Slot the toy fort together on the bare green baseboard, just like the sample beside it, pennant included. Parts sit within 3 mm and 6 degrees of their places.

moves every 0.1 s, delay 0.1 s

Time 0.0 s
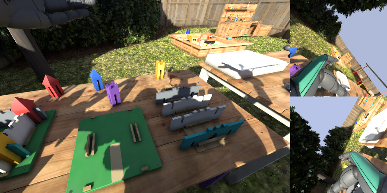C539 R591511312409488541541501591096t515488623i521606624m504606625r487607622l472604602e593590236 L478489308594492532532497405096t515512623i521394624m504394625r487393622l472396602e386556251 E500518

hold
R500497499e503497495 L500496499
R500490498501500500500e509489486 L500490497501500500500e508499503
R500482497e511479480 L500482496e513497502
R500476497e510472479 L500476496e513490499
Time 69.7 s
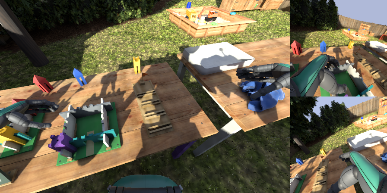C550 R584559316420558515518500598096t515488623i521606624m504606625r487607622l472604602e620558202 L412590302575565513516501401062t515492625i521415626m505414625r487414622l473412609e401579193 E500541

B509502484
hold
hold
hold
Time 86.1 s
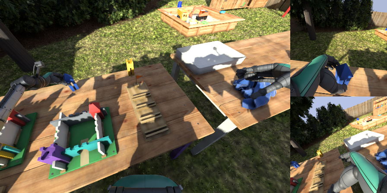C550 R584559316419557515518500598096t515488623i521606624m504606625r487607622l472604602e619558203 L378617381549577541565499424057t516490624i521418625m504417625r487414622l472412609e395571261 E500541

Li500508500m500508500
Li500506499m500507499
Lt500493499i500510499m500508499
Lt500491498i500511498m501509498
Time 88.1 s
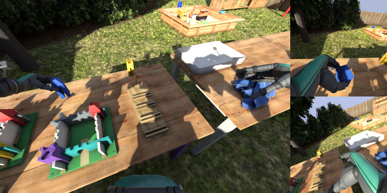C550 R584559316419557515518500598096t515488623i521606624m504606625r487607622l472604602e619558203 L388596345555577531550499414039t517485625i521430625m504430626r487414622l472412609e378561221 E500541

L513481450500509500500
L513481450500508500500
L513483450499508499500
L511493455499507499500e518509467
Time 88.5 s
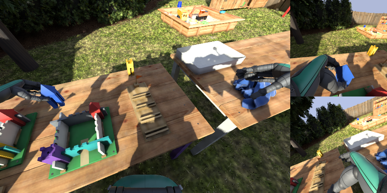C550 R584559316419557515518500598096t515488623i521606624m504606625r487607622l472604602e619558203 L394587324558577525540500409039t517485625i521430625m504430626r487414622l472412609e385568204 E500541

L509504463500506500500e517506472
L505513478500504500500
L501516492
L499513500
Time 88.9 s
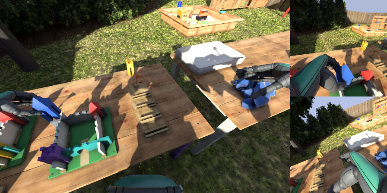C550 R584559316419557515518500598096t515488623i521606624m504606625r487607622l472604602e619558204 L397590311560577521534499406039t517485625i521430625m504430626r487414622l472412609e391570196 E500541

L499506501
hold
L500500499
hold
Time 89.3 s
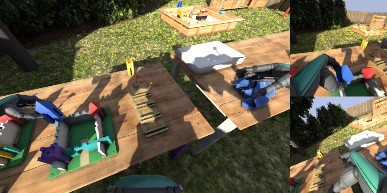C550 R584559316419557515518500598096t515488623i521606624m504606625r487607622l472604602e619558203 L397592311561577521534499406039t517485625i521430625m504430626r487414622l472412609e391570196 E500541

hold
hold
L499505502500501499500
L498511503500502498500
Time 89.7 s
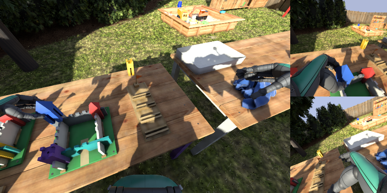C550 R584559316419557515518500598096t515488623i521606624m504606625r487607622l472604602e619558203 L397593311561577520533499406039t517485625i521430625m504430626r487414622l472412609e391570196 E500541

L498511502
L499509501
L500509500501500500500
L500510500
